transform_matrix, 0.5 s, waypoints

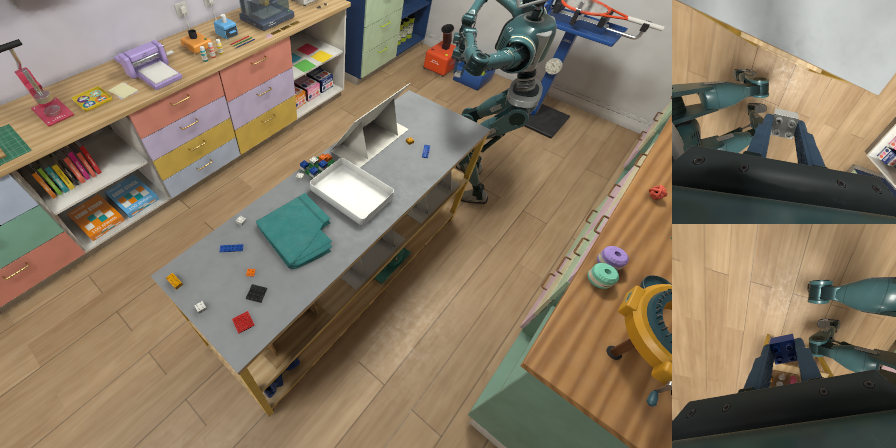R 360 -96 907, -1 1 -100, -98 -20 1, 30. L 296 216 973, 0 0 -100, 99 -12 0, 30. Base. Camera 60 2256 2114, 26 -54 -80, -90 -44 1
right matrix: 0.204 -0.979 -0.008 0.360 -0.979 -0.205 0.007 -0.096 -0.009 0.007 -1.000 0.907; gripper: 0.030
left matrix: 0.117 0.993 -0.002 0.296 0.993 -0.117 -0.001 0.216 -0.002 -0.001 -1.000 0.973; gripper: 0.030
base: 0.000 0.000 0.000

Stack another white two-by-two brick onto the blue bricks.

right matrix: 0.204 -0.979 -0.008 0.360 -0.979 -0.205 0.008 -0.096 -0.009 0.007 -1.000 0.907; gripper: 0.021
left matrix: 0.117 0.993 -0.003 0.297 0.993 -0.117 -0.001 0.216 -0.001 -0.002 -1.000 0.973; gripper: 0.022
base: 0.148 -0.064 0.170
